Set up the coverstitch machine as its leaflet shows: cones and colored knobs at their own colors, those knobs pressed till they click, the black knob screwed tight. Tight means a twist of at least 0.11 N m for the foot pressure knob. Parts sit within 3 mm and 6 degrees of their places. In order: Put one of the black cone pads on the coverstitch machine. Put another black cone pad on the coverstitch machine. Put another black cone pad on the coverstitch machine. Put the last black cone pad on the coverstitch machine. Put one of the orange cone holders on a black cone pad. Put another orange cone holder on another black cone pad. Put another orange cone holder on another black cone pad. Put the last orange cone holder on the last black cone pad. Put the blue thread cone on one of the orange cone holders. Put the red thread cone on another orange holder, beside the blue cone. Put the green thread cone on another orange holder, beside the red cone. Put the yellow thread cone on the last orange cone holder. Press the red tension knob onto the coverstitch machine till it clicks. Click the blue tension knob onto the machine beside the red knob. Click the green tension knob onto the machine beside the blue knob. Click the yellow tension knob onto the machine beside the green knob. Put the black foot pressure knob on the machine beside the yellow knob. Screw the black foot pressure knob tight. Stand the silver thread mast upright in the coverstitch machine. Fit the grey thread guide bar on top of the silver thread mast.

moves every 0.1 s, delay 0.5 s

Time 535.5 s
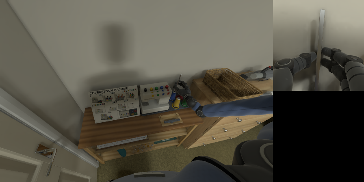C545 R603669441487507599599499513010t500483677i515517678m485516678e672581313

R502496479500500499500t500482500i500518500m500518500
R504485471501499495500t500476500i500524500m500524500
R506470468503499489500t500474500i500527500m500526500
R506454472504499483500t500474500i500527500m500527500
R506442477505499478500t500474500i500527500m500527500
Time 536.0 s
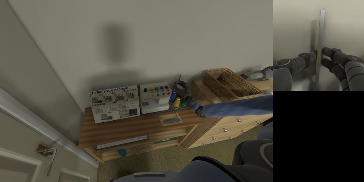C545 R603669441487507599599499513015t500481677i515518678m485518678e672581313

R506435482507499473500t500474499i500527499m500527499
R506433484507498471500t500474499i500527499m500522499
R505438486502497471500t500477499i500518500m500522499
R504443487496497472500t500487500i500511501
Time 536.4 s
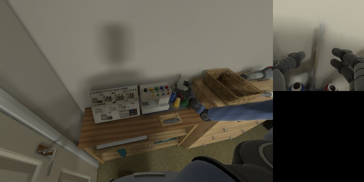C545 R605658428487506599598484513081t500447677i515551678m485551679e679574302

R503450487492496473500i500506500m500508500e515470439
R503459486489495476500t500498500e512473441
R503466484487494478500t500499499
R504471483486494480500e504472458
